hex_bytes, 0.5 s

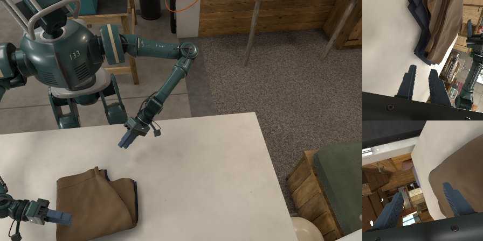R -384 941 254, 94 31 -12, -31 95 5, 70. L -240 982 571, -62 52 -58, -40 -85 -34, 23. Base. Camera 1086, 0 82 58, 100 0 0

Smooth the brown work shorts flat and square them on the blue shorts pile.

8008008008008008005D38178F38CEBA96DF8B4E30800800800
